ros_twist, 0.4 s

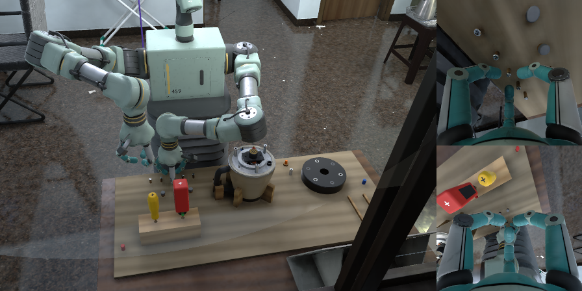R 464 -177 275, 0 0 -100, -81 -58 0, 17, tips 0 -17 133, 14 8 132, -14 8 132. L 297 -87 36, 0 0 -100, 100 2 0, 31, tips 0 23 133, 20 -12 133, -21 -12 133. Base. Camera 1312 -103 1046, -75 14 -65, 16 99 3

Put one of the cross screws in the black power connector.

right_twist: {linear: {x: 0.000, y: 0.000, z: 0.000}, angular: {x: 0.00, y: 0.00, z: 0.00}}
right_gripper: {position: 0.017}
right_thumb: {thumb_x: 0.000, thumb_y: 0.000, thumb_z: 0.000}
right_index: {index_x: 0.000, index_y: 0.000, index_z: 0.000}
right_middle: {middle_x: 0.000, middle_y: 0.000, middle_z: 0.000}
left_twist: {linear: {x: 0.002, y: 0.002, z: -0.003}, angular: {x: 0.00, y: 0.00, z: 0.00}}
left_gripper: {position: 0.018}
left_thumb: {thumb_x: 0.000, thumb_y: -0.010, thumb_z: 0.000}
left_index: {index_x: -0.014, index_y: 0.005, index_z: 0.000}
left_middle: {middle_x: 0.011, middle_y: 0.008, middle_z: 0.000}
cmd_vel: {linear: {x: 0.000, y: 0.000}, angular: {z: 0.000}}
